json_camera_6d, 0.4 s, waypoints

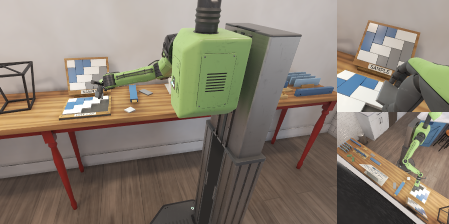R -426 -113 1230, -45 66 61, -17 -73 67, 45, tips 15 17 124, 24 77 125, 7 77 125, -11 43 56. Base. Camera 628, 2 -86 -51
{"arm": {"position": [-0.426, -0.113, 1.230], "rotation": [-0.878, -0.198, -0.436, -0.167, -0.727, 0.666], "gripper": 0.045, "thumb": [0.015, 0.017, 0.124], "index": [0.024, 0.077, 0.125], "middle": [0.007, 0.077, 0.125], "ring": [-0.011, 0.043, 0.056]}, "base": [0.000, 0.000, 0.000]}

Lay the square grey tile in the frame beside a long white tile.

{"arm": {"position": [-0.432, -0.110, 1.230], "rotation": [-0.880, -0.193, -0.434, -0.169, -0.727, 0.666], "gripper": 0.030, "thumb": [0.017, 0.031, 0.122], "index": [0.023, 0.070, 0.124], "middle": [0.006, 0.070, 0.124], "ring": [-0.011, 0.043, 0.056]}, "base": [-0.024, -0.001, 0.080]}
